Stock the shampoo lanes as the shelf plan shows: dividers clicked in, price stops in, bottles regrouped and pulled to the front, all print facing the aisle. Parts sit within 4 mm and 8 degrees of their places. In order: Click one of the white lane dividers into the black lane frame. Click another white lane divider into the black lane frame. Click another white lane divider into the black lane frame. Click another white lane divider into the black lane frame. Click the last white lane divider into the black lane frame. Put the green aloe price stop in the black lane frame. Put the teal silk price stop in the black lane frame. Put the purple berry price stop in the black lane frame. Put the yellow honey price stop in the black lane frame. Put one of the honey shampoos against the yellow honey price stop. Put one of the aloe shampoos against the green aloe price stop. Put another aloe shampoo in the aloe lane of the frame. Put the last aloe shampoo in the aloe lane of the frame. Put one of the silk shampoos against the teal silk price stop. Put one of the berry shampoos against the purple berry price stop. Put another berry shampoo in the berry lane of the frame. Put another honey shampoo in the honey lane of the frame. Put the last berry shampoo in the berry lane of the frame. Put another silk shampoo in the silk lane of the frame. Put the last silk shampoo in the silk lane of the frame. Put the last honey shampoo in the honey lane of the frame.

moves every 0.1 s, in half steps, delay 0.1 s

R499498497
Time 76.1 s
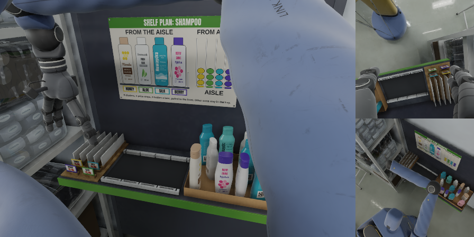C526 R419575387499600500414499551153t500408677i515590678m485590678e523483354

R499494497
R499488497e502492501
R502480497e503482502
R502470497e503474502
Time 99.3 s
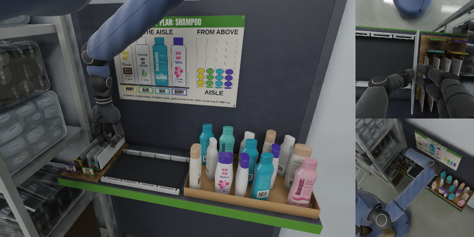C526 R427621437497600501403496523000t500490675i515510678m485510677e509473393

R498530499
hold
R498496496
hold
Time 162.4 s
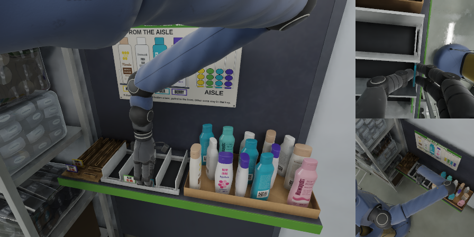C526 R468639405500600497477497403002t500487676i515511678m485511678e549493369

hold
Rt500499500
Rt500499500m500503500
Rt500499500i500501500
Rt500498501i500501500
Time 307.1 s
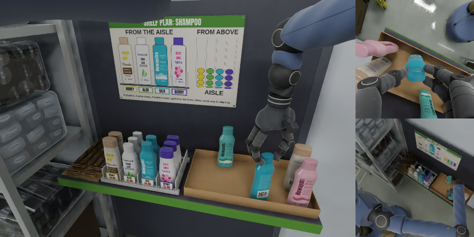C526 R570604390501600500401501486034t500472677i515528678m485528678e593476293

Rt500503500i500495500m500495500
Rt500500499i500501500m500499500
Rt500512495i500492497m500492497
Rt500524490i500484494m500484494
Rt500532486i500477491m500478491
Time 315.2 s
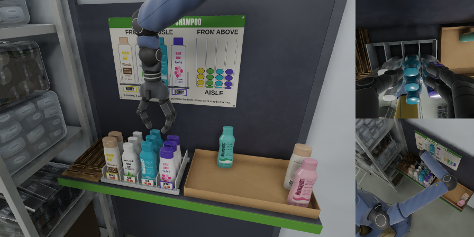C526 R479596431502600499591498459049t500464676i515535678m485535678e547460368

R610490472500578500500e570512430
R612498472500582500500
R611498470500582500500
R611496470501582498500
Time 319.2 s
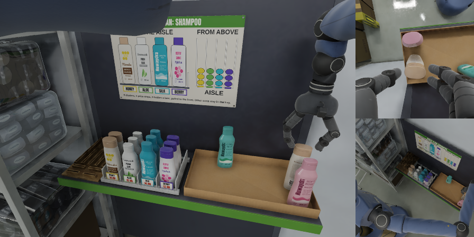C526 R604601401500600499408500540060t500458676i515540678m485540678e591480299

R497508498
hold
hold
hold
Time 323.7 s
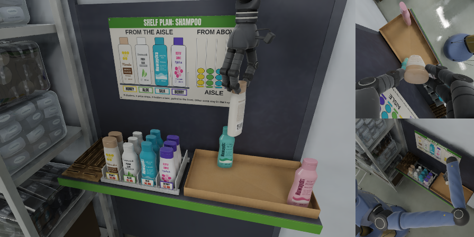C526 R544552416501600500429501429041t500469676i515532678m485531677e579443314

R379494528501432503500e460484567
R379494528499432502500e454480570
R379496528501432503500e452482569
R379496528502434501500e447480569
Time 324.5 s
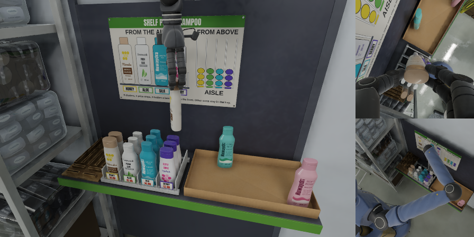C526 R492552429501600500525499403041t500469676i515532678m485531677e556432346

R380494526501432503500e428486566
R381496527501434503500e431502565
R381496527502434501500
R380498529500434500500
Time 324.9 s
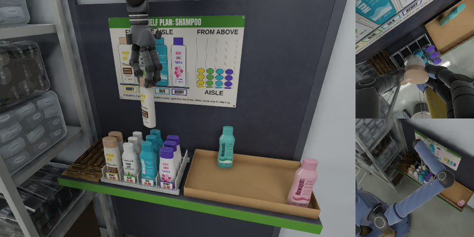C526 R466552435501600500570499428041t500469676i515532678m485531677e539428361

R381504527499434502500
R392522524501440503500
R418552517502454501500e437526550
R449580510502472501500e457544546
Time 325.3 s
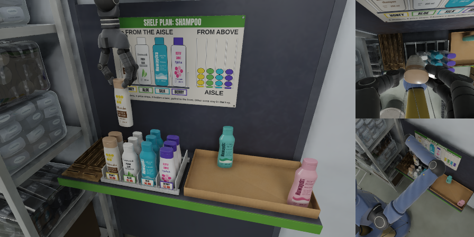C526 R441556442500600500595499468041t500469676i515532678m485531677e520428374

R479602503502488501500e483564539
R498604499e497570531
R502584497
R500552496
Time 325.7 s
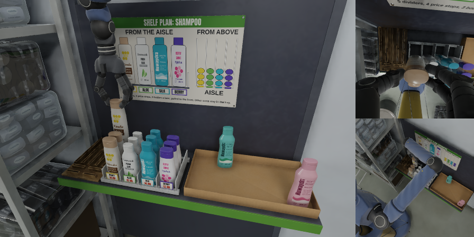C526 R437578443501600500597499477041t500469676i515532678m485531677e513439383

R498522496
hold
hold
hold
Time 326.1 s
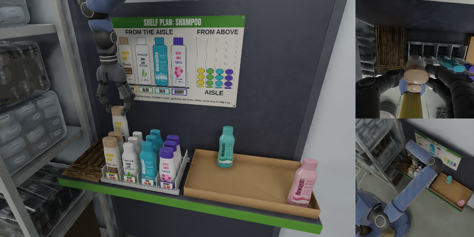C526 R437583442500600500597500476041t500469676i515532678m485531677e513444385

hold
hold
R498498499
R498500499
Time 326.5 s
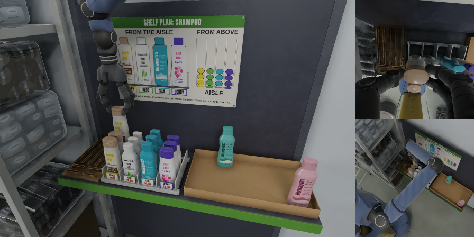C526 R438583443500600500597500476041t500469676i515532678m485531677e514444385

hold
hold
hold
R498510499
R498528499500502500500
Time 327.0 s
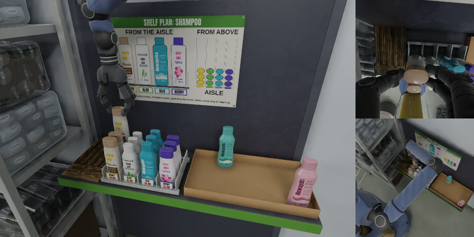C526 R438584443500600500597500476041t500469676i515532678m485531677e514444385

R498544496
R496552491
R496552488
R495544490
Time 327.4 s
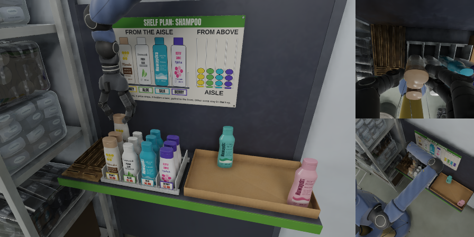C526 R438594442500600500597500475041t500469676i515532678m485531677e513451387

R495534490
R495524492e493518507
R496518495
R497514498
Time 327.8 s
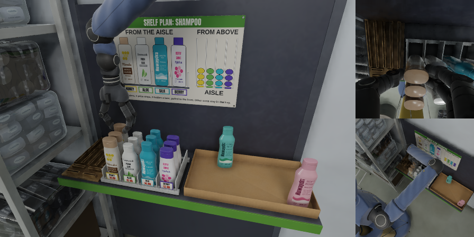C526 R437602440500600500597500475041t500469676i515532678m485531677e513457389

R498506499
hold
hold
hold
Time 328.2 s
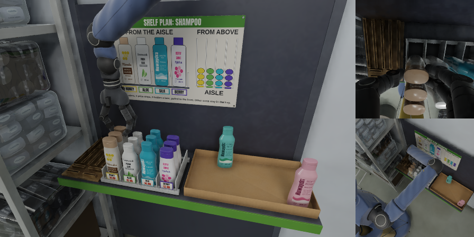C526 R437605440500600500597500475041t500469676i515532678m485531677e512458389

hold
hold
R497494498
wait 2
R497496498
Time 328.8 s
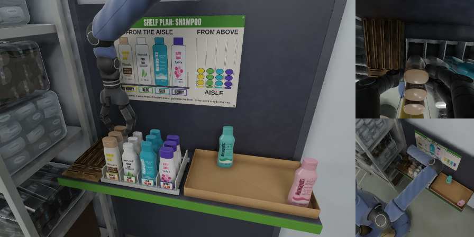C526 R437605440500600500597500475041t500469676i515532678m485531677e512458389

hold
Rt500521493i500481495m500482495
Rt500507498i500493499m500494499
Rt500499500i500501500m500501500
Rt500498500i500502500m500502500
Rt500498500i500503500m500503500
Rt500497500i500504500m500504500
Rt500493500i500506500m500507500
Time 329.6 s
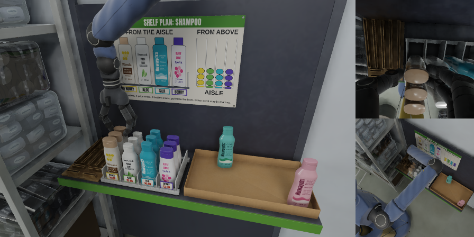C526 R437604440500600500597500475047t500466676i515535678m485534678e512458389

hold
Ri500503500
Rm500501500
hold
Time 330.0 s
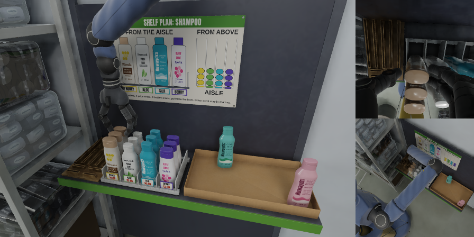C526 R437604440500600500597500475059t500459676i515540678m485540678e512458389

hold
R497496498t500500501
R497494498
R498490499
R498474499
R499456494
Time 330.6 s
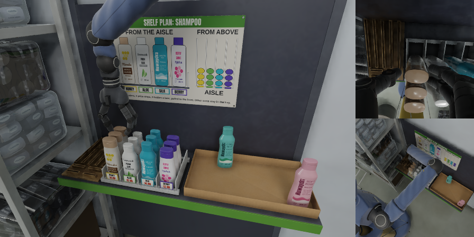C526 R437603440500600500597500475059t500459677i515540678m485540678e512457389

R501434487
R505420477
R508434469
R509462463
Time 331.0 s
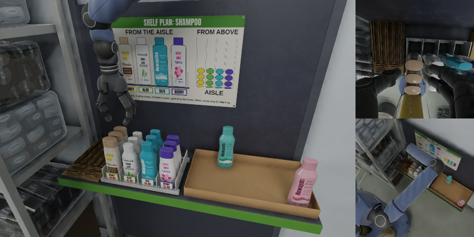C526 R438589437500600501597500475059t500459677i515540678m485540678e516449385

R504486474498500499500
hold
hold
hold
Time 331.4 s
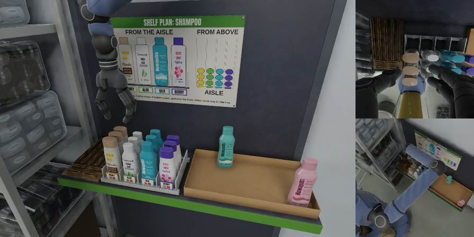C526 R440586433500600501597500475059t500459677i515540678m485540678e519445383

hold
hold
hold
R498498496
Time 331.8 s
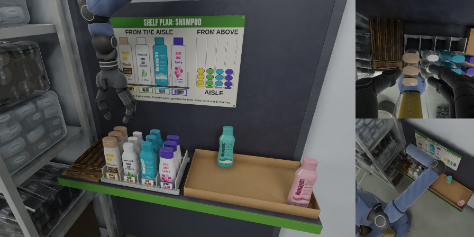C526 R440586433500600500597500475059t500459677i515540678m485540678e519445382

hold
hold
hold
R502490482500530500500t500492500i500508500m500508500e510504495
R506482464501562498500t500483500i500516500m500516500e532514487
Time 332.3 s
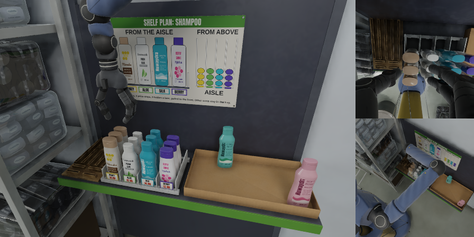C526 R440586433500600500597500475059t500459677i515540678m485540678e519445383

R508478453501578498500t500476500i500524500m500523500e547528482
R510478450500584500500t500475500i500527500m500526500e548528480
R509478451500588500500t500479500i500524500m500524500e541518481
R508478450500588500500t500484499i500515499e536512480
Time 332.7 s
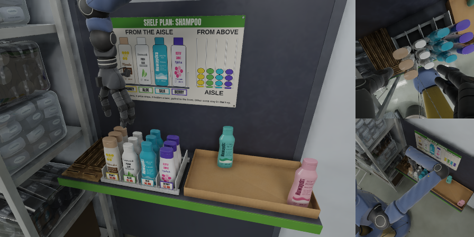C526 R442582424500600500570500428105t500435677i515563679m485563678e528449378

R506478449498588499500t500490499e533512481
R509478451498588499500e532510480
R509478451500588500500t500499500e534506476
R510476450500588500500t500501500
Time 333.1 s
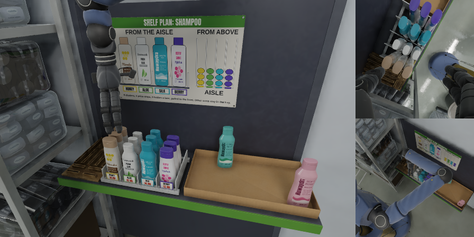C526 R444578414500600500510500400136t500420677i515578678m485578678e535450374

R509476449498590499500
R509478449498590499500
R508478450498588499500e526500478
R509478451498586499500e524496477
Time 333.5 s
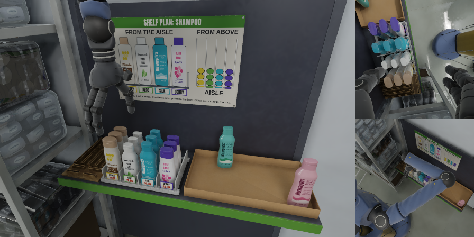C526 R447573403500600501445500417135t500421677i515578678m485578678e542452369

R508478453500584500500e525498475
R508478453500584500500
R508478450498584499500
R508480453498582499500e518478476
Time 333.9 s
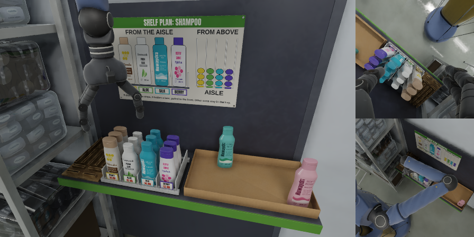C526 R450569393500600501406500467135t500421677i515578678m485578678e547450364

R508480458498574499500e504438472
R504484467498556499500e502444475
R499490483500528500500
hold
